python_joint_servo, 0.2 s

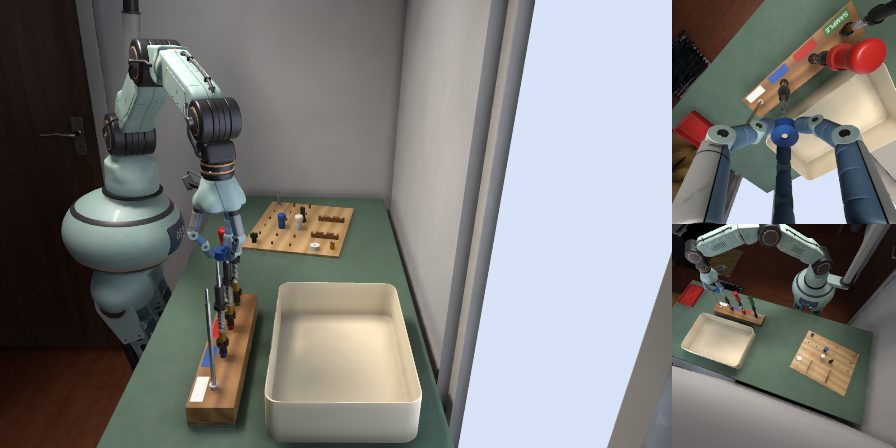R joints 58 45 58 3 75 -79, 340 -543 311, -1 0 -100, 94 35 -1, 27, tips 0 -20 146, 19 11 146, -19 11 146. Torso joints 319. Base. Camera 527 -1444 776, 3 91 -41, 100 -2 3
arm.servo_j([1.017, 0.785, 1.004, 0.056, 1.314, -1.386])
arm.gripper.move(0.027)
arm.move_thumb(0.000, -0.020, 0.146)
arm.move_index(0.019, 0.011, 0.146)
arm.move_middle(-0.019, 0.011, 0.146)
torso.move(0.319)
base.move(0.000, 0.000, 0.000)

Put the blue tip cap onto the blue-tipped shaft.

arm.servo_j([1.021, 0.766, 1.048, 0.056, 1.288, -1.391])
arm.gripper.move(0.012)
arm.move_thumb(0.000, -0.013, 0.143)
arm.move_index(0.010, 0.006, 0.142)
arm.move_middle(-0.008, 0.006, 0.141)
